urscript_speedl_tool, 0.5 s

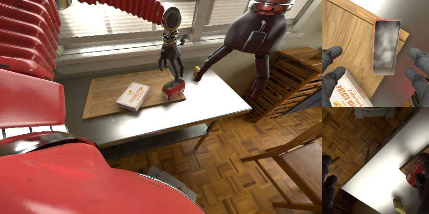R 181 185 245, 0 100 0, -86 0 50, 126, tips 18 -74 147, 18 74 147, -18 74 147, -18 -74 147. L 55 322 516, 11 99 10, 65 0 -76, 100, tips 18 58 147, 18 -58 147, -18 -58 147, -18 58 147. Camera 1366, 0 77 64, 100 0 0

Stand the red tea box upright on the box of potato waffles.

speedl(in_tool([0.000, 0.000, 0.000, 0.00, 0.00, 0.00]), a=5) # right
rq_move(0) # right
set_thumb([0.000, 0.000, 0.000]) # right
set_index([0.000, 0.000, 0.000]) # right
set_middle([0.000, 0.000, 0.000]) # right
set_ring([0.000, 0.000, 0.000]) # right
speedl(in_tool([0.033, 0.041, 0.025, -0.01, 0.01, 0.04]), a=5) # left
rq_move(54) # left
set_thumb([0.000, 0.000, 0.000]) # left
set_index([0.000, 0.000, 0.000]) # left
set_middle([0.000, 0.000, 0.000]) # left
set_ring([0.000, 0.000, 0.000]) # left
